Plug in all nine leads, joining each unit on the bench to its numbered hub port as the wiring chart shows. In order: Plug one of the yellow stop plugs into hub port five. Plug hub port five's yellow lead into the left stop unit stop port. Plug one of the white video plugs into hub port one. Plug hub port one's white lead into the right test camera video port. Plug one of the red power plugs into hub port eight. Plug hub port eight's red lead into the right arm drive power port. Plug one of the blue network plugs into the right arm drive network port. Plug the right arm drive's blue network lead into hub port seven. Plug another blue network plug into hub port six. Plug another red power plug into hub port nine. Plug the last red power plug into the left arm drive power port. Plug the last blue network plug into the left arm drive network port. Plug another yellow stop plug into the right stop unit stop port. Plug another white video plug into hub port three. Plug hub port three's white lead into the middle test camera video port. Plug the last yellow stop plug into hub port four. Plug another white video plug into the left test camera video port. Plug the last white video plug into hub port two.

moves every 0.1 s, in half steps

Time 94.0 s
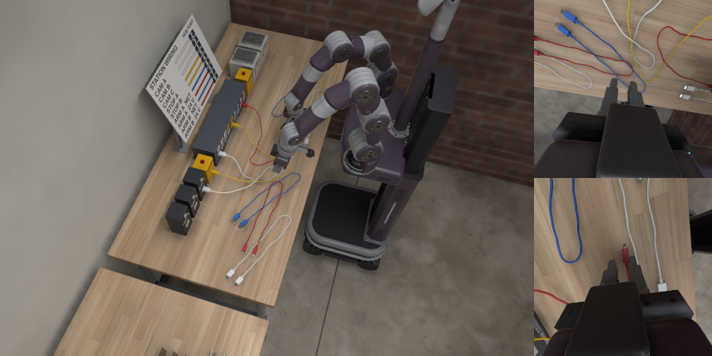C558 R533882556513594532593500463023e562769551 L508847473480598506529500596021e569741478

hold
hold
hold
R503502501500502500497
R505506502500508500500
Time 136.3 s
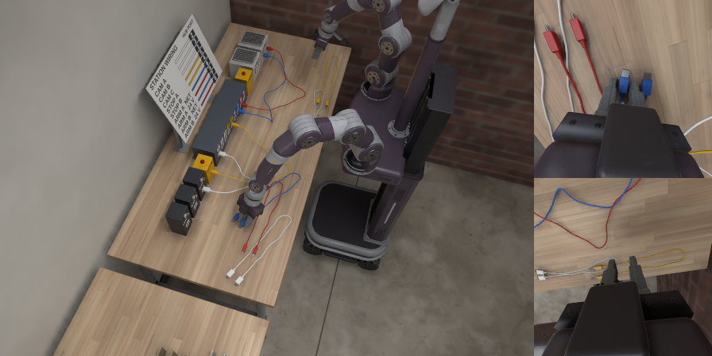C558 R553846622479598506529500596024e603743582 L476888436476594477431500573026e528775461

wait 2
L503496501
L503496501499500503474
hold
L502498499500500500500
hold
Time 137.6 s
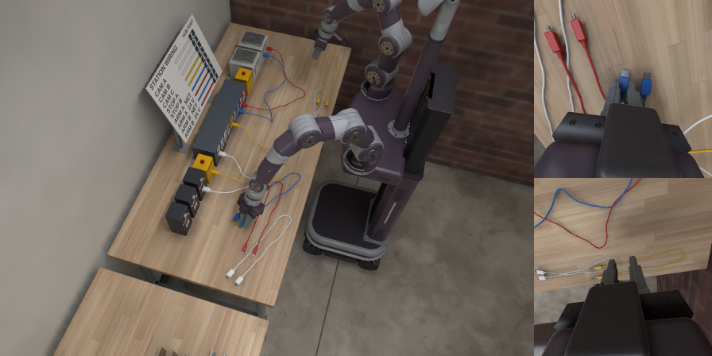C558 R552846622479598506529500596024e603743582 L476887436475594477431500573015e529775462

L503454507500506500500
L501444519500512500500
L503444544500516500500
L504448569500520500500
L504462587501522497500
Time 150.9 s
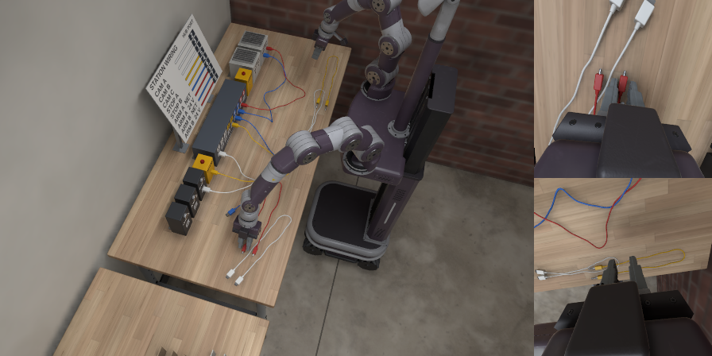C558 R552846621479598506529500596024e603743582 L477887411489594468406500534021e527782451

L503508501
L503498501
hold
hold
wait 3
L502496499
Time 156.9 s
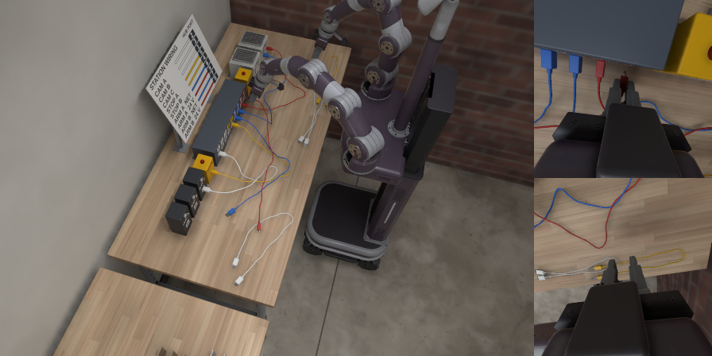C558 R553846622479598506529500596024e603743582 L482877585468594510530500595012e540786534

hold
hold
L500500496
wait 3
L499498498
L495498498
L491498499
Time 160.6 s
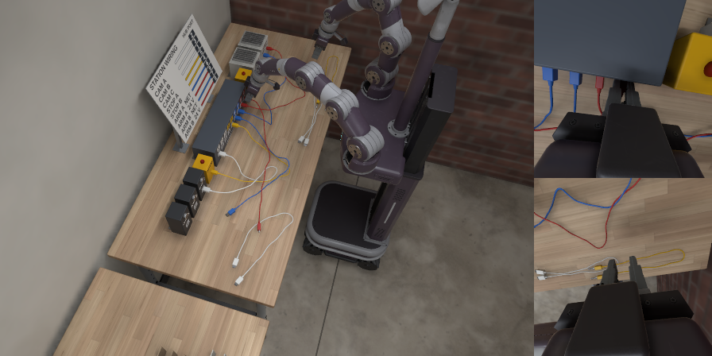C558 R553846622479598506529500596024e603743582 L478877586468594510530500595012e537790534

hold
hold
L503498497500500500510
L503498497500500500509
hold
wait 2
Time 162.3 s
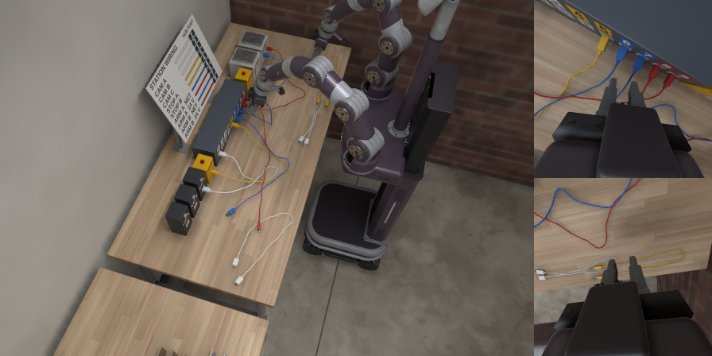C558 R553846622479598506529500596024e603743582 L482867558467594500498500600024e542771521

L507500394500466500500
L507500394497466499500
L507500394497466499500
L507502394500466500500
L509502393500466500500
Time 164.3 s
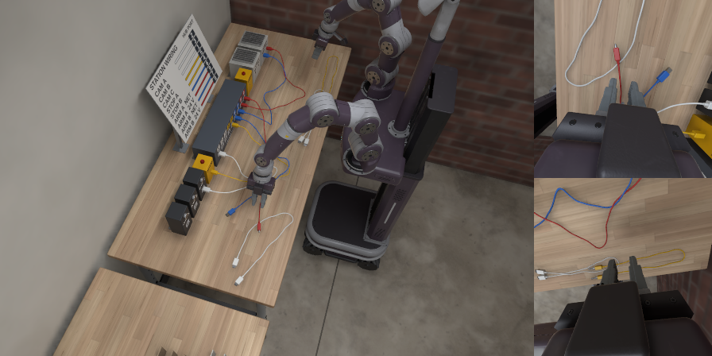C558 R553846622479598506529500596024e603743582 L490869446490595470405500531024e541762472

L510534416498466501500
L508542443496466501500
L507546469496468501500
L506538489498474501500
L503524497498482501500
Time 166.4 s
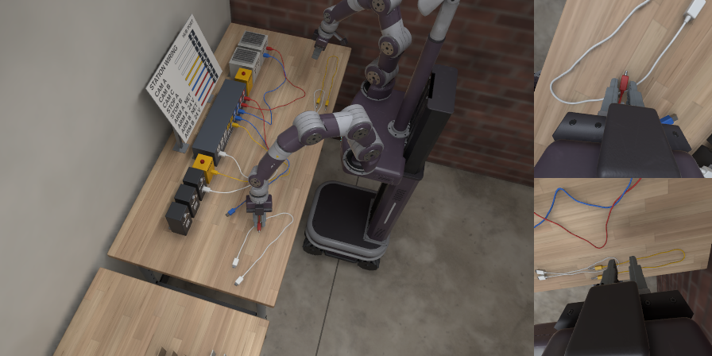C558 R552846622479598506529500596024e603743582 L491884433501594466400500497020e532775464

L502508499
L500508500
L501510502
L503510501
L502508499
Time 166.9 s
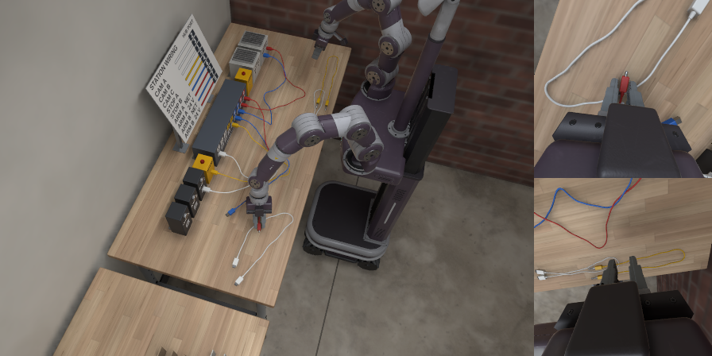C558 R553846622479598506529500596024e603743582 L491887433501594465400500498019e531777464

L502498499
hold
hold
hold
hold
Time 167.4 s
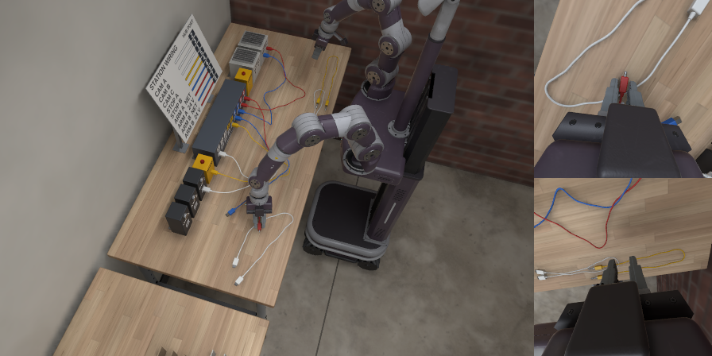C558 R553846622479598506529500596024e603743582 L491887433501594466400500498019e531777464

hold
L502498499
L502498499500500500480
hold
hold
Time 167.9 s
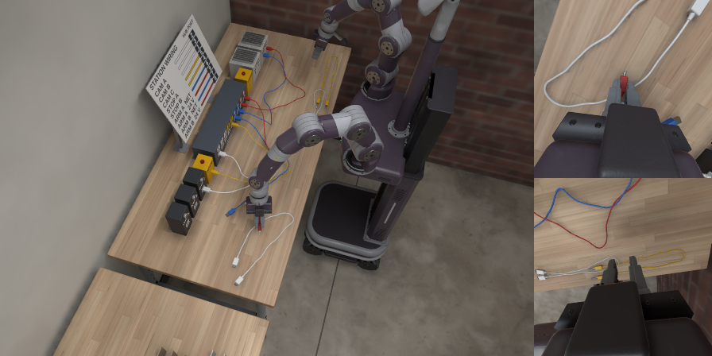C558 R552846622479598506529500596024e603743582 L491887433501594466400500498012e531777464

L503498501
hold
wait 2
L502486499
L503470501
L501456508500506500500
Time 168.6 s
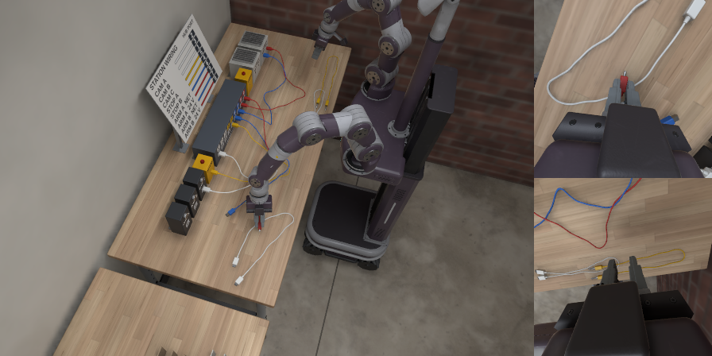C558 R552846622479598506529500596024e603743582 L491884433501594466400500498012e532775464

L501444519500514500500
L503444544500522500500
L501452568500528500500
L502466585502532499500
L502480592502534499500
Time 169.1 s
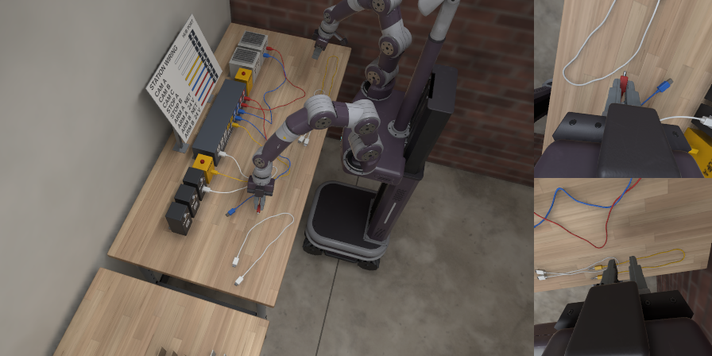C558 R553846622479598507529500596024e603743582 L491871447492594466402499520012e540764473

L503490594502534499500
L502494596502532499500
L502496596502532499500
L504498595502532499500
L504498595502532499500
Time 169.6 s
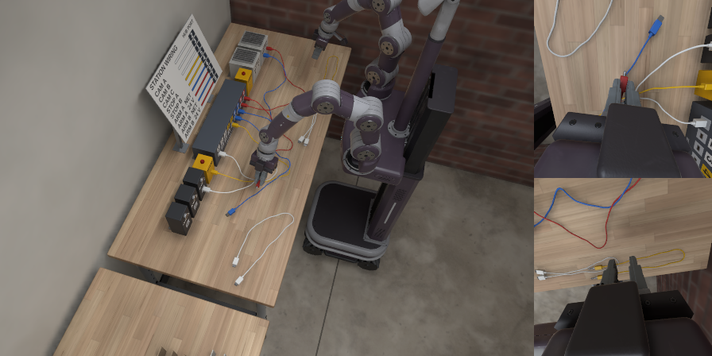C558 R553846622479598507529500596024e603743582 L491869473482594470413500550012e545761485

L502496596502534499500
L502496596502534499500
L502496598502532499500
L502498598502532499500
L502498598502534499500
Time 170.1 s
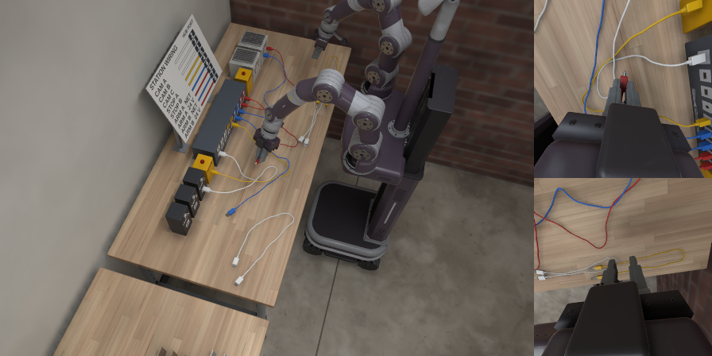C558 R553846622479598507529500596024e603743582 L492868500474594476432500574012e548761496

L502496598502534499500
L504496595502534499500
L502496598502534499500
L504498597502532499500
L504496597502534499500
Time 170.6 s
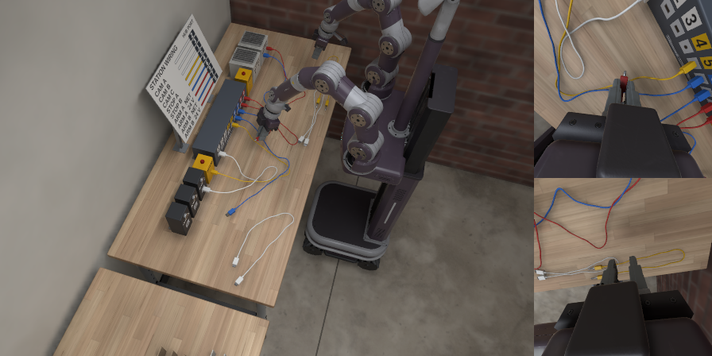C558 R553846622479598507529500596024e603743582 L492867527469594485459500591012e549762507

L504496597502534499500
L502496598502534499500
L504496597502534499500
L504496597503532501500
L504496597503532501500
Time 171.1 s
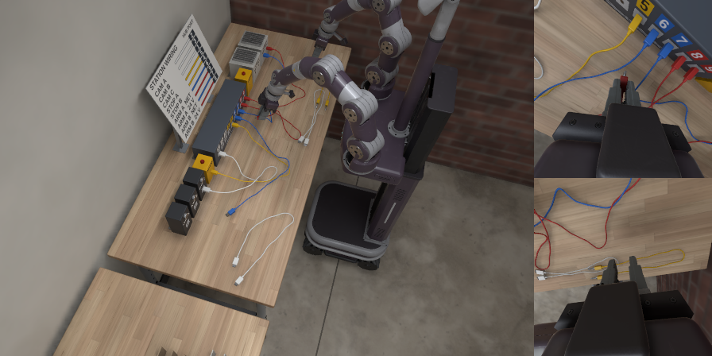C558 R553846622479598506529500596024e603743582 L493867554466594496489500599012e549766518

L507496598502534499500
L506496597502534499500
L505496588503534501500
L506496579503532501500
L505496561502526499500
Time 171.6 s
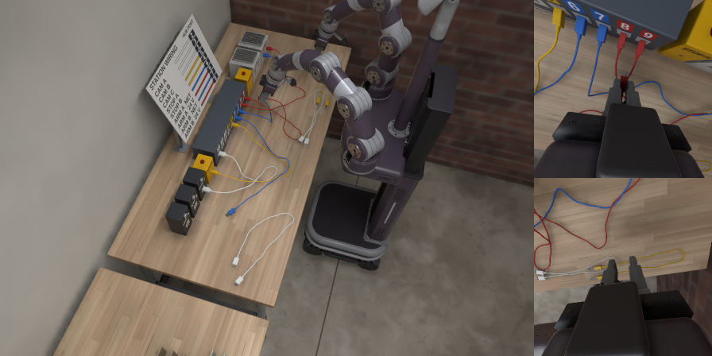C558 R553846622479598506529500596024e603743582 L494866579467594507520500598012e549773529

L503498540500520500500
L501498519
hold
hold
hold
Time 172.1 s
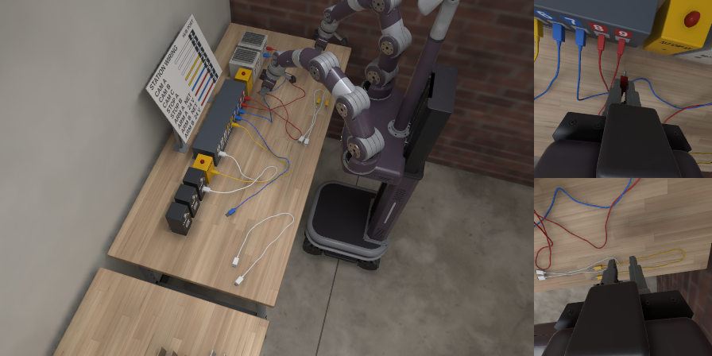C558 R553846622479598506529500596024e603743582 L494866585467594510529500596012e549775531

hold
hold
hold
L500498496
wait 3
B500497500
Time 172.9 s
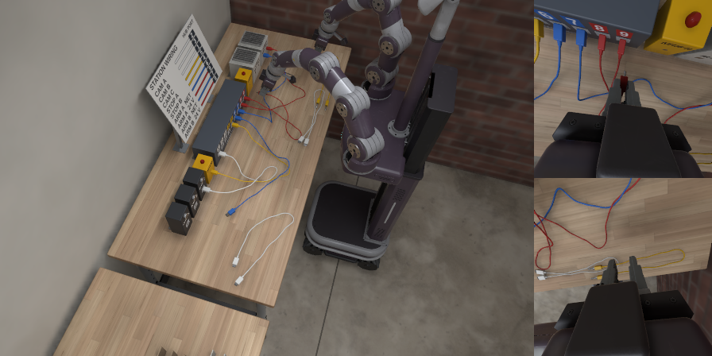C558 R553846622479598506529500596024e603743582 L494866584467594510529500596012e549775531

B500487500
B500473500
B500461500
B500452500
B499446500
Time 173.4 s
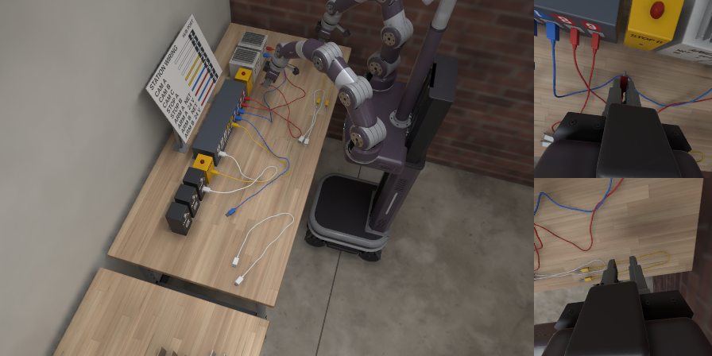C558 R557846638479598506529500596024e607743598 L499866600468594510529500596012e553775547

B499443500
B500445500
B500451501
B500460501
B500470500
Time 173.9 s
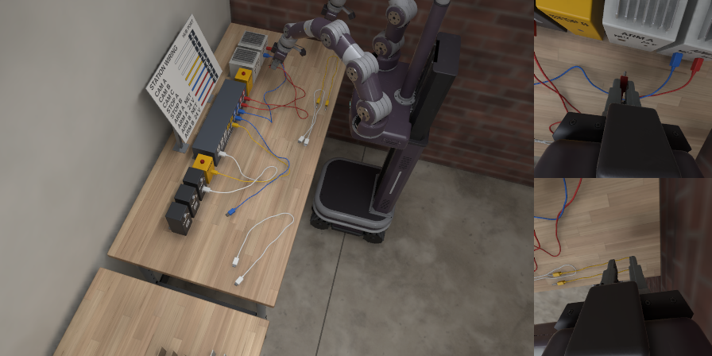C558 R566846665479598506529500596024e616743624 L507866628467594509528501596012e562775574

L502496493502502499500 B499484500
hold
hold
hold
hold
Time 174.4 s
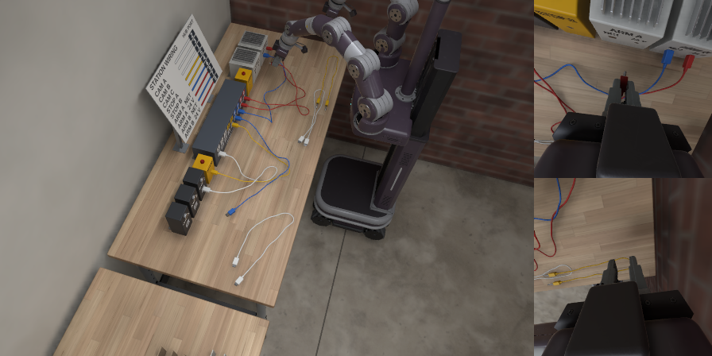C558 R567846667479598507529500596024e617743628 L509865630468594510529499596012e563774577

hold
hold
hold
hold
hold
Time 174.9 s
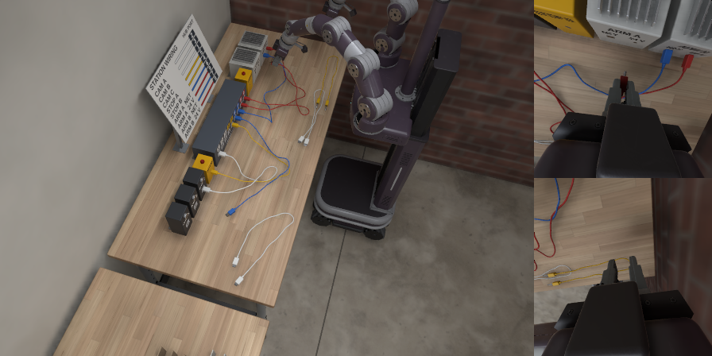C558 R567846668479598506529500596024e617743628 L509866631468594510529500596012e563775577

hold
L492498507
L484500515
L480510519
L478520520
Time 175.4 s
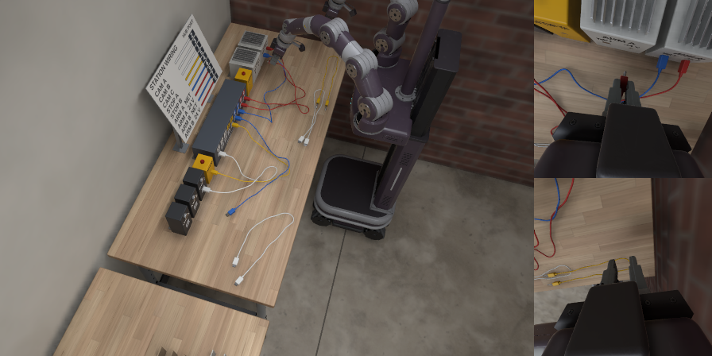C558 R567846668479598506529500596024e617743628 L506867634468594510529500596012e561779580

L479530513
L483534507501502502500
L484530504
L486524503
L487514501
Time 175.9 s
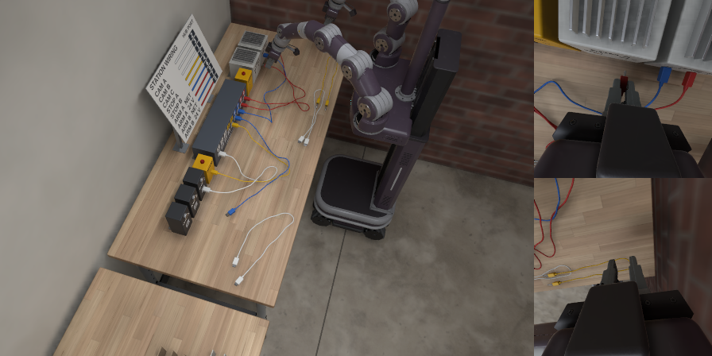C558 R567846668479598506529500596024e617743628 L500875637468594510530500595012e557788583

L487504501
hold
L499498498501500502500
hold
hold
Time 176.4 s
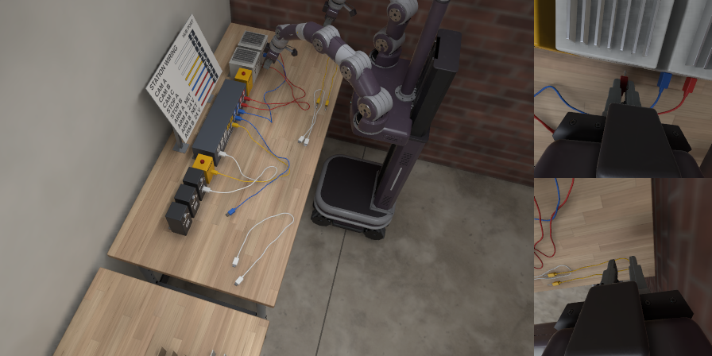C558 R567846668479598506529500596024e617743628 L499876637467594510530500595012e556789583

hold
L497498499
L494498500
L492498501
L490498502
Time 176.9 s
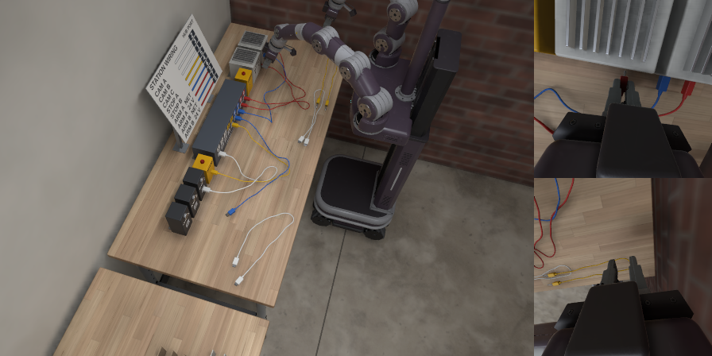C558 R567846668479598506529500596024e617743628 L497876638467594510530500595012e555791583

L489500500
L489498500
L488498503
L486498503
L484500502503500503500
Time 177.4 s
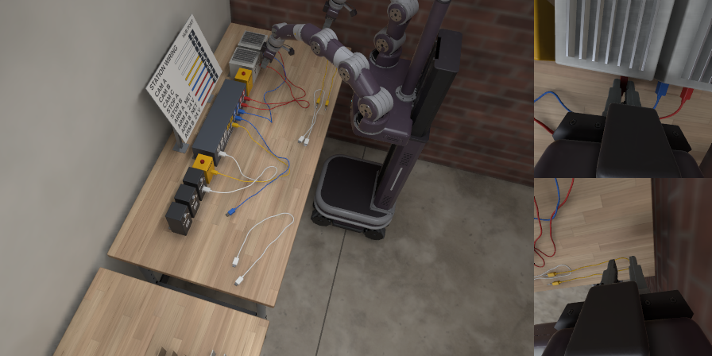C558 R567846668479598506529500596024e617743628 L495876638468594509530500595012e554793584

L482500503
L478500504502500506500
L474500506
L478498504
L474498506
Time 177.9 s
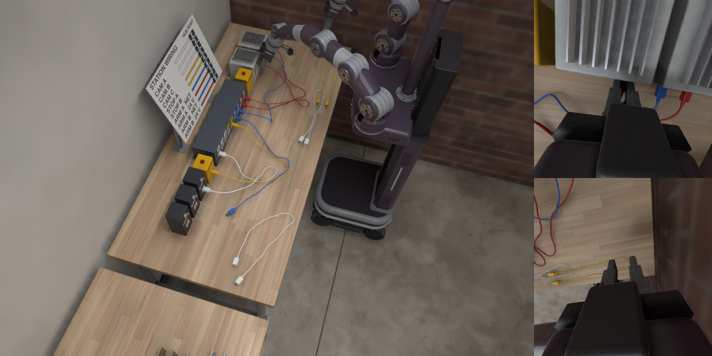C558 R568846668479598506529500596024e617743628 L494876639468594510530500595012e553795584

L496502500500500500500
L496500500501500504500
hold
hold
hold
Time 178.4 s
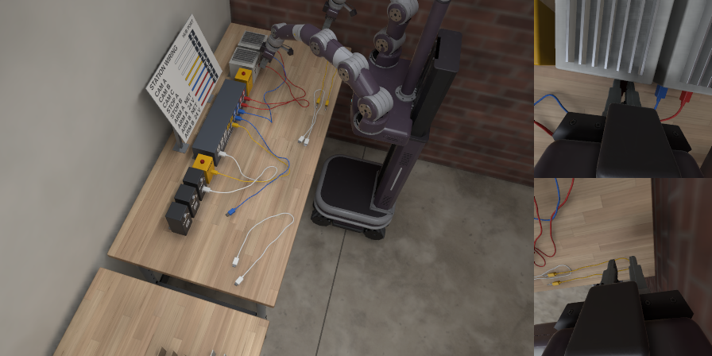C558 R567846668479598506529500596024e617743628 L494876639467594510530501595012e553794584

hold
L499498498503500503500
L503498497
L505498496
hold
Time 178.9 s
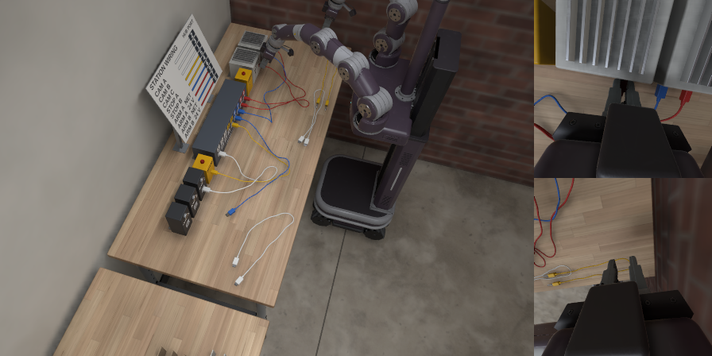C558 R567846668479598506529500596024e617743628 L494876639466593511530500595012e554793583

hold
L505498496500500500510
L505498496500500500509
hold
hold
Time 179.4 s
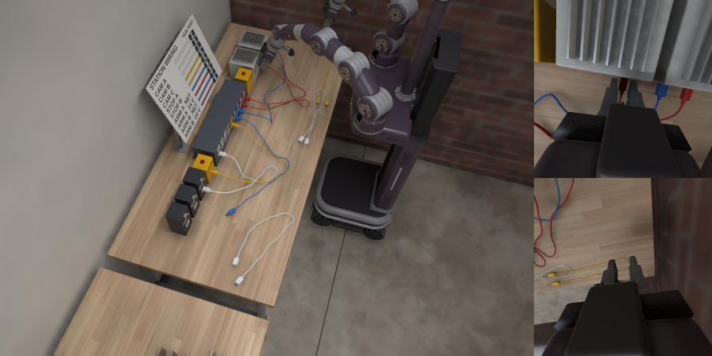C558 R567846668479598506529500596024e617743628 L494876638466593511530500595021e554792583

hold
hold
L503486497
L508472493500498500500
L508464477500496500500
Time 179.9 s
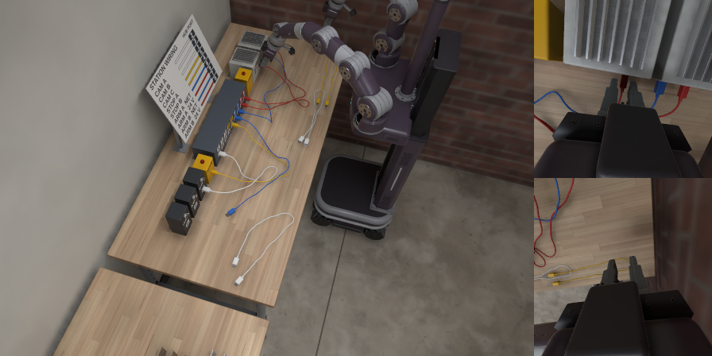C558 R567846668479598506529500596024e617743628 L495873637465593511529500596021e555790583

L505460457500494500505
L496466431500490500500
L491478411499488498500
L487488402499486498500
L484494399500486500500
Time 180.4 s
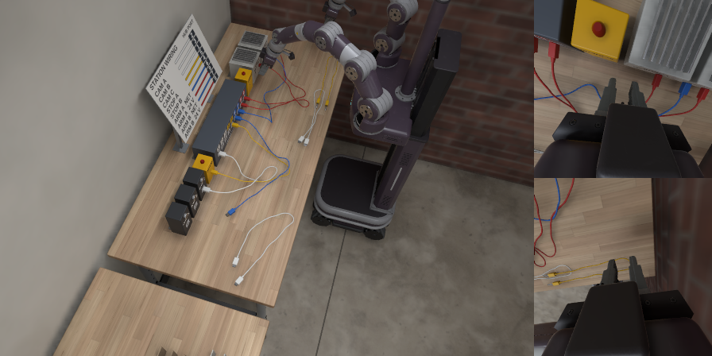C558 R567846668479598506529500596024e617743628 L493867619465593508521499598026e556776572

L484498401497486499500
L486500400497484499500
L486500398500484500500
L484500399500486500500
L484500399497486499500
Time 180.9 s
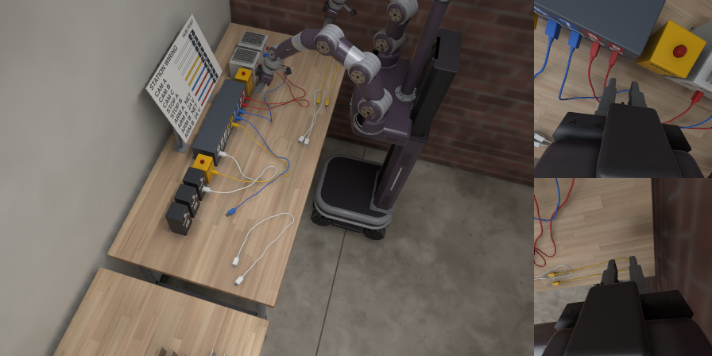C558 R567846668479598506529500596024e617743628 L488867589464593503506499600026e554769559

L484500401497486499500
L484498401498486501500
L484500401498486501500
L484500401499484498500
L484498399500484500500
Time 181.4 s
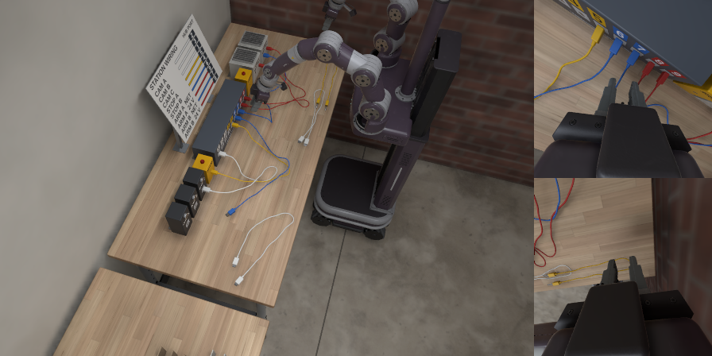C558 R567846668479598506529500596024e617743628 L483867562465594498492499600026e552766546

L484500399498486501500
L484500401497486499500
L484498401497486499500
L485498403498486501500
L485500403500484500500
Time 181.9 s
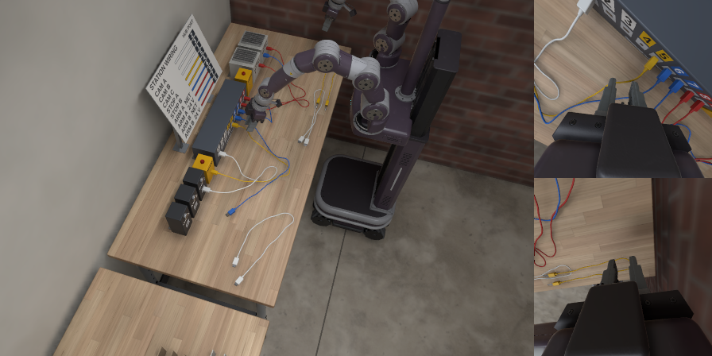C558 R567846668479598506529500596024e617743628 L479867535466594493479500598026e549765534

L486500400500484500500
L486500400498486501500
L484498401498486501500
L484498401498486501500
L484498401498486501500
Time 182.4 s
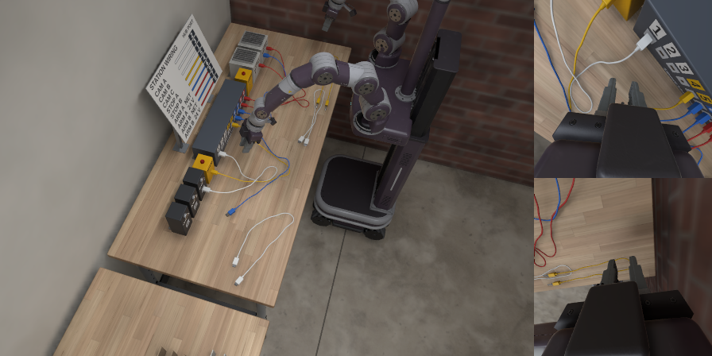C558 R567846668479598506529500596024e617743628 L474868508467594489466500594026e546767521

L483498403498484501500
L484500401500484500500
L484500401500486500500
L484498401498486501500
L485498403498486501500
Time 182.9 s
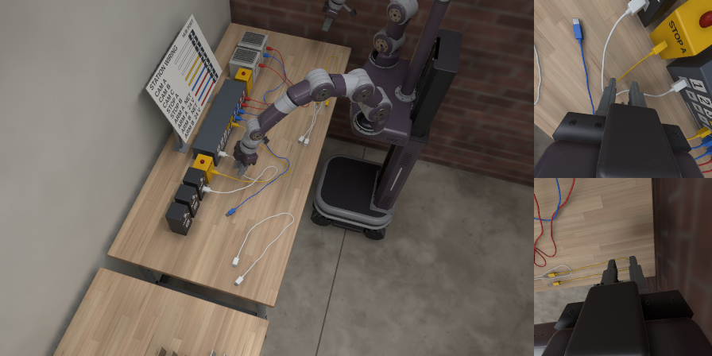C558 R567846668479598506529500596024e617743628 L470868481470594485453499588026e542773508

L488500404498486501500
L487502402498486501500
L485506403498486501500
L485520409498484501500
L487534419498484501500
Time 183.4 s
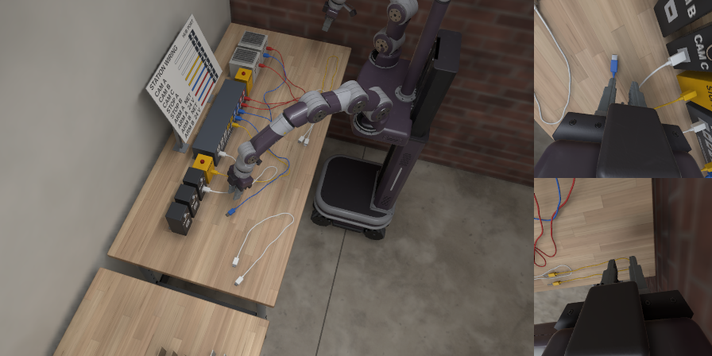C558 R567846668479598506529500596024e617743628 L466871457472594481443500582026e538785495

L493544445498486501500
L497546471498486501500
L500536489498488501500
L501522497499492503500
L501510502
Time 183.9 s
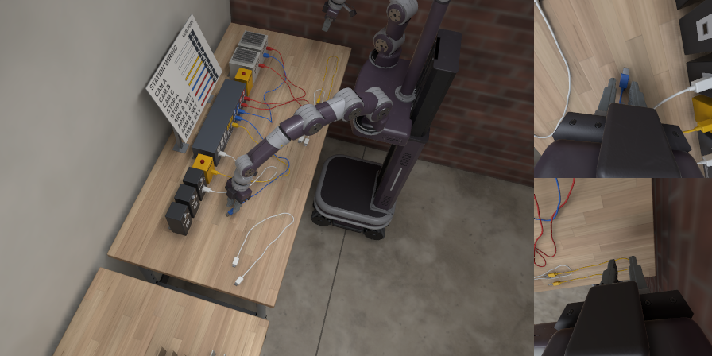C558 R567846668479598506529500596024e617743628 L464882449475594478433500575026e535797491

hold
hold
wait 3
L503496503
L504496505
hold
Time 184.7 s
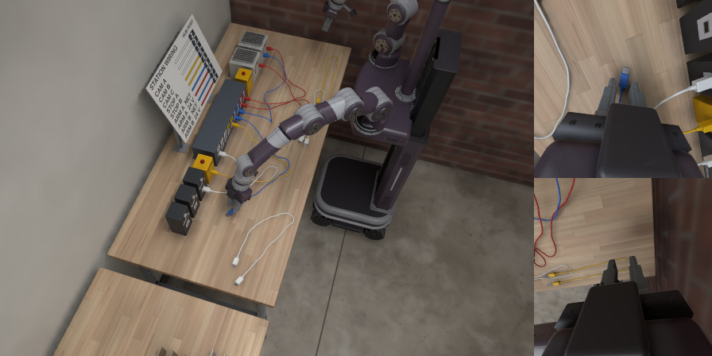C558 R567846668479598506529500596024e617743628 L465882449474594478434500575026e535797491

hold
hold
L500498500
L498502501
L497506499498502501500
L497508499
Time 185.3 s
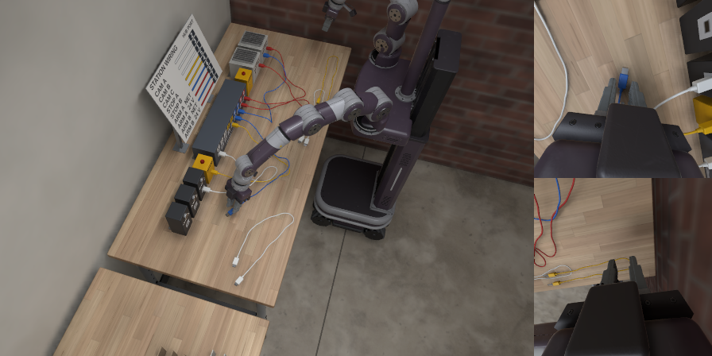C558 R567846668479598506529500596024e617743628 L464883449474594478434500575026e534798491

L500508500
L501508502
L503508501
L503508501
L502508499
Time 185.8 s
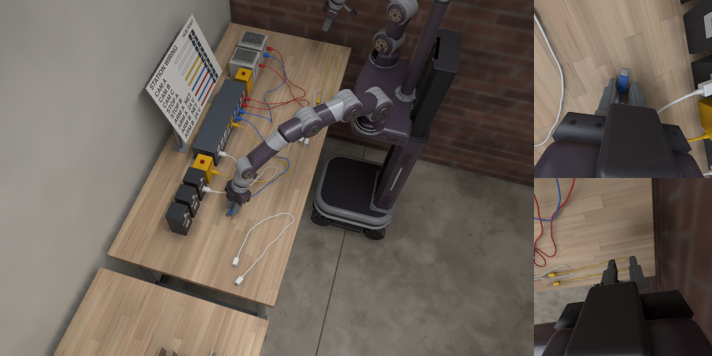C558 R567846668479598506529500596024e617743628 L464886449474594477434500575026e534801491

L502508499
L503508501
L503508501
L501508502
L503498501
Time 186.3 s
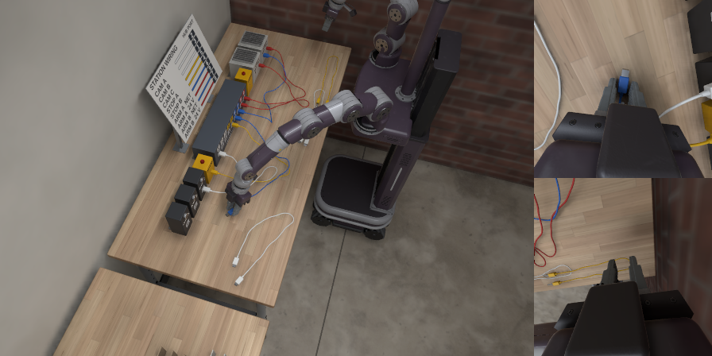C558 R567846668479598506529500596024e617743628 L464888449474594477434500575025e534802491

hold
hold
hold
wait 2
L501496502
L501496502500500500474
